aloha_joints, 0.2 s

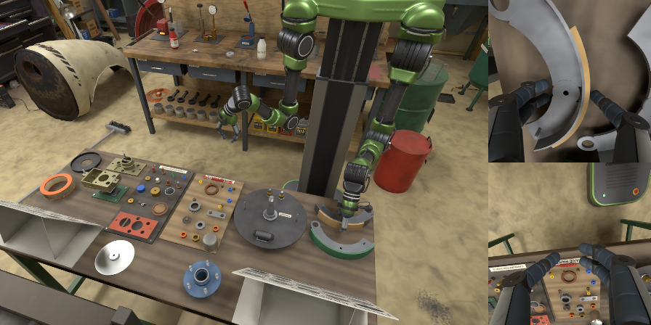R joints 36 -5 139 -33 -106 -143, 306 -455 172, 0 0 -100, 1 100 0, 27, tips 0 -23 145, 12 22 147, -12 22 147. L joints -16 4 103 -11 -74 -162, 514 110 20, -10 0 -99, 99 3 -10, 61, tips 0 40 146, 12 -39 147, -12 -38 146. Torso joints 626. Base. Camera 1295 -49 998, -69 -23 -68, -31 95 -1
[-0.286, 0.068, 1.800, -0.185, -1.299, -2.833, 0.48, 0.000, 0.040, 0.146, 0.012, -0.039, 0.147, -0.012, -0.038, 0.146, 0.630, -0.080, 2.434, -0.573, -1.849, -2.492, 0.22, 0.000, -0.023, 0.145, 0.012, 0.022, 0.147, -0.012, 0.022, 0.147, 0.626, 0.000, 0.000, 0.000]

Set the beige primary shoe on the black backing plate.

[-0.285, 0.062, 1.793, -0.186, -1.284, -2.830, 0.41, 0.000, 0.035, 0.146, 0.012, -0.034, 0.147, -0.012, -0.033, 0.146, 0.630, -0.080, 2.434, -0.573, -1.849, -2.492, 0.22, 0.000, -0.022, 0.145, 0.012, 0.022, 0.147, -0.012, 0.022, 0.146, 0.626, 0.000, 0.000, 0.000]
